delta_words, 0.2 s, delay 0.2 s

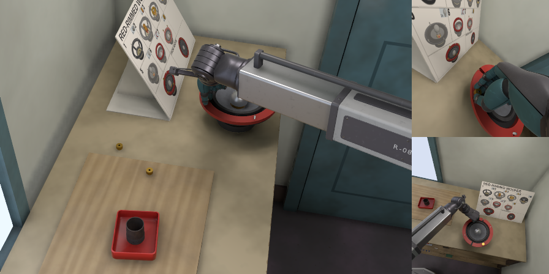R 63 946 1130, 0 100 0, 19 0 98, 8, tips 14 37 121, 24 59 122, 6 60 123, -8 29 64, -17 31 56. Base. Camera 1059, 5 70 72, 100 -7 0

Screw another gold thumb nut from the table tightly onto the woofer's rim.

R up 1 away 1 cw 31 close 8t501502500i499499500m500499500r500500499l501500501 B500500500
